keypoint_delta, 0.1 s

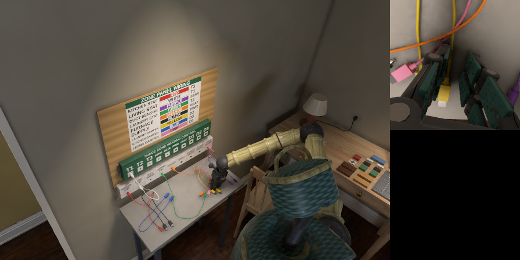R 194 1303 1085, -9 98 16, 87 0 50, 25. Camera 1332, 3 63 78, 100 -5 0

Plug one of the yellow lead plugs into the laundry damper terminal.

R493493510520504465521504465
